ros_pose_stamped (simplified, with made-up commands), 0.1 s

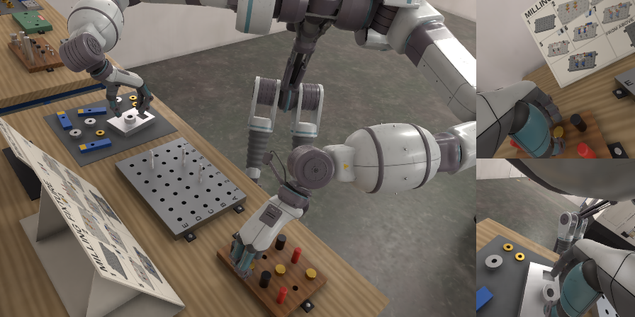R 195 -541 68, -1 1 -100, -58 82 2, 48, tips 21 24 153, 34 92 155, 9 92 154. L 694 -141 48, 3 -2 -100, -81 59 -3, 30, tips 21 -33 153, 34 -83 155, 9 -84 154. Camera 1188 -231 755, -76 4 -64, -4 99 12
right_pose: {position: {x: 0.1953, y: -0.5409, z: 0.0678}, orientation: {x: 0.303, y: -0.953, z: -0.007, w: 0.004}}
right_gripper: {position: 0.0483}
right_thumb: {thumb_x: 0.0215, thumb_y: 0.0237, thumb_z: 0.1535}
right_index: {index_x: 0.0336, index_y: 0.0924, index_z: 0.1547}
right_middle: {middle_x: 0.0089, middle_y: 0.0923, middle_z: 0.1545}
left_pose: {position: {x: 0.6937, y: -0.1406, z: 0.0482}, orientation: {x: -0.451, y: 0.892, z: -0.014, w: 0.008}}
left_gripper: {position: 0.0303}
left_thumb: {thumb_x: 0.0209, thumb_y: -0.0327, thumb_z: 0.1534}
left_index: {index_x: 0.0337, index_y: -0.0833, index_z: 0.1548}
left_middle: {middle_x: 0.0088, middle_y: -0.0835, middle_z: 0.1543}

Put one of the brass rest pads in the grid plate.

right_pose: {position: {x: 0.1954, y: -0.5408, z: 0.0679}, orientation: {x: 0.303, y: -0.953, z: -0.007, w: 0.004}}
right_gripper: {position: 0.0484}
right_thumb: {thumb_x: 0.0216, thumb_y: 0.0234, thumb_z: 0.1535}
right_index: {index_x: 0.0336, index_y: 0.0924, index_z: 0.1543}
right_middle: {middle_x: 0.0088, middle_y: 0.0918, middle_z: 0.1545}
left_pose: {position: {x: 0.6940, y: -0.1400, z: 0.0399}, orientation: {x: -0.451, y: 0.892, z: -0.014, w: 0.009}}
left_gripper: {position: 0.0306}
left_thumb: {thumb_x: 0.0210, thumb_y: -0.0323, thumb_z: 0.1534}
left_index: {index_x: 0.0334, index_y: -0.0835, index_z: 0.1552}
left_middle: {middle_x: 0.0088, middle_y: -0.0834, middle_z: 0.1548}
